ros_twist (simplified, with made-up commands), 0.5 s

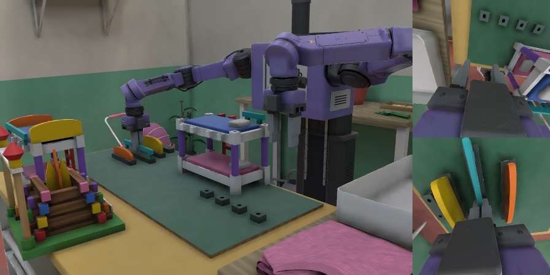R 507 -384 50, 0 0 -100, 100 2 0, 8. L 439 280 191, 0 0 -100, 2 -100 0, 50. Base. Camera 1152 918 440, -58 -78 -25, -80 60 -3

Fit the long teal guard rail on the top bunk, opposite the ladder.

right_twist: {linear: {x: 0.029, y: 0.095, z: 0.147}, angular: {x: 0.00, y: 0.00, z: 0.00}}
right_gripper: {position: 0.000}
left_twist: {linear: {x: 0.000, y: 0.000, z: 0.000}, angular: {x: 0.00, y: 0.00, z: 0.00}}
left_gripper: {position: 0.050}
cmd_vel: {linear: {x: 0.000, y: 0.000}, angular: {z: 0.000}}
